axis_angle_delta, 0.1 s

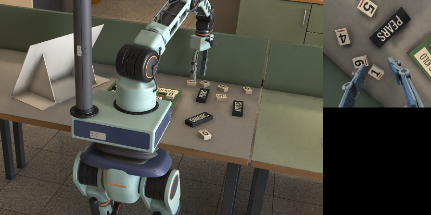R 670 -97 79, 0 1 -100, -89 45 1, 58. Base. Camera -1236 -390 850, 87 21 -45, 26 -96 6

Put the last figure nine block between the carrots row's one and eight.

position: 3.2 -1.9 -0.9; rotation: -0.13 -0.21 -0.97 2.4
